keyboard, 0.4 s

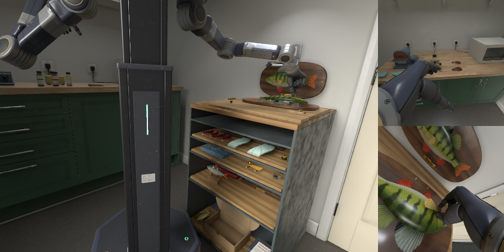R 576 65 1012, 21 98 -1, 73 -15 67, 0, tips 15 37 124, 16 58 125, 6 45 62, -10 43 56, -22 41 51. L -597 -199 1025, 23 76 60, 80 21 -56, 96, tips 15 12 123, 21 -106 124, 4 -106 125, -13 -107 122, -28 -104 102. Base. Camera 1010, 1 26 97, 100 -4 0

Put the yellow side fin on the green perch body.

R> a3 f1 j4 x1
